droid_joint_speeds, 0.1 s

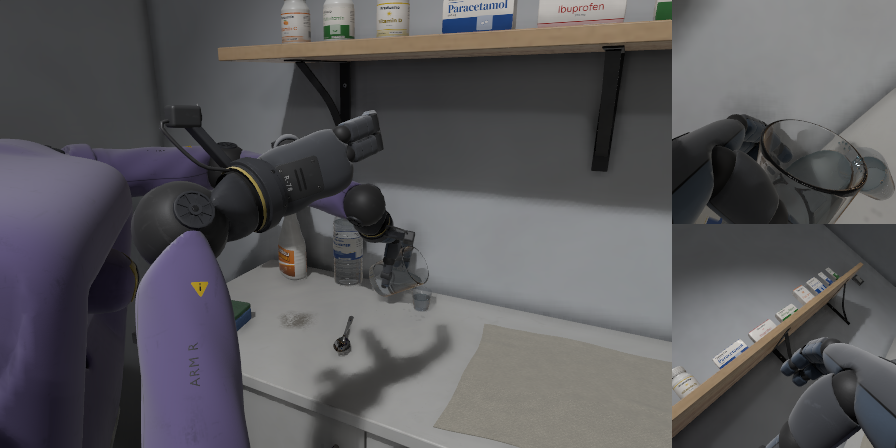R joints 55 28 -28 143 18 -62 119, 485 -78 1176, 35 94 6, 91 -35 20, 83, tips 17 -11 104, 26 92 107, 7 92 107. L joints 99 24 -99 70 47 -87 98, 702 250 869, 7 13 -99, -67 -72 -14, 68, tips 16 9 105, 26 -75 108, 7 -75 108. Torso joints 241. Camera 364 -581 1237, 24 93 -29, 97 -26 -2

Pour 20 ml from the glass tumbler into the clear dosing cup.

[0.00, 0.00, 0.00, 0.00, 0.00, 0.00, 0.00, 0.00, 0.000, 0.000, 0.000, 0.000, 0.000, 0.000, 0.000, 0.000, 0.000, 0.01, -0.01, -0.04, 0.03, -0.04, -0.05, 0.01, 0.35, 0.000, 0.000, 0.000, 0.000, 0.000, 0.000, 0.000, 0.000, 0.000, 0.000]
